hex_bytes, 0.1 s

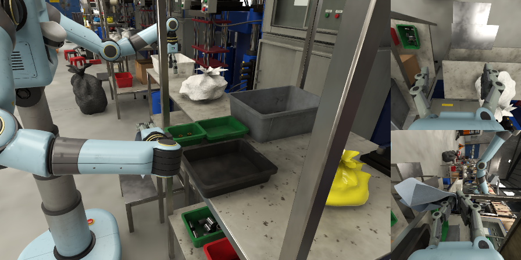R -147 343 658, -38 18 91, -8 -98 16, 3. L -120 331 1317, 0 100 0, -38 0 93, 104. Camera 497, 1 46 89, 100 -1 0

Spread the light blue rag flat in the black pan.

8027E87DF8D48507DAFFF800800800800800800000
